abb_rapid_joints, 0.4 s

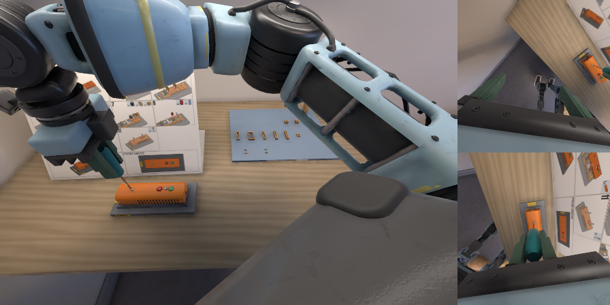R joints 139 7 -89 82 103 -94 14, 513 29 147, 0 0 -100, 89 -46 0, 25. L joints 157 54 -91 103 114 -109 53, 469 289 265, 0 0 -100, 0 -100 0, 110. Torso joints 272. Base. Head -34 48. Camera 219 -44 410, 55 -38 -74, -56 -83 0
T_ROB_R: MoveAbsJ [138.6,6.7,-88.9,82.0,102.9,-94.3,13.6], vmax, fine, tool0;
T_ROB_R: g_MoveTo 24.7;
T_ROB_L: MoveAbsJ [156.5,53.6,-90.9,103.0,114.4,-108.9,53.4], vmax, fine, tool0;
T_ROB_L: g_MoveTo 110.0;
Set_torso [271.7];
Set_base [0.0,0.0,0.0];
Set_head [-34.3,48.1];

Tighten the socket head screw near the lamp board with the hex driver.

T_ROB_R: MoveAbsJ [136.8,6.5,-86.7,81.6,101.0,-96.2,-34.7], vmax, fine, tool0;
T_ROB_R: g_MoveTo 0.4;
T_ROB_L: MoveAbsJ [156.4,53.7,-91.0,103.1,114.3,-108.8,53.4], vmax, fine, tool0;
Set_torso [272.8];
Set_base [0.1,0.0,0.0];
